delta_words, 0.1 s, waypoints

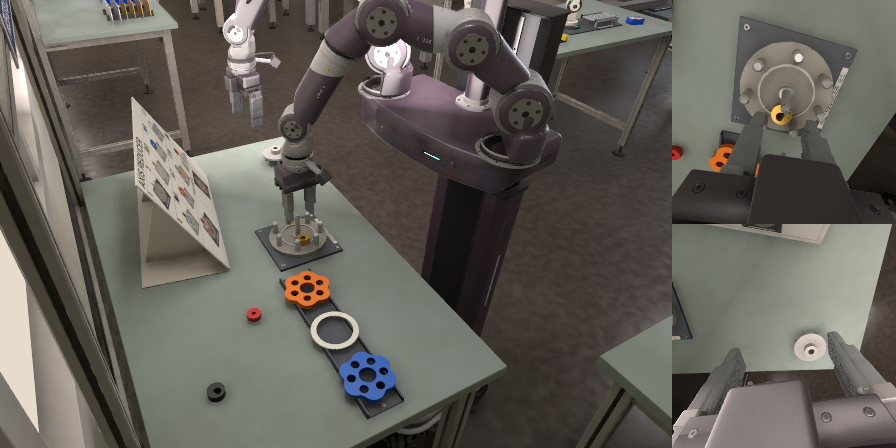R -223 601 1240, 0 100 0, -61 0 79, 94. L -69 699 950, 1 100 -1, 85 0 53, 44. Base. Camera 804, 1 61 79, 100 -2 0

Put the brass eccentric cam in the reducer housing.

R right 1 tipaway 0 L right 1 down 9 near 2 tipnear 2 cw 2 tipright 1 B500500499
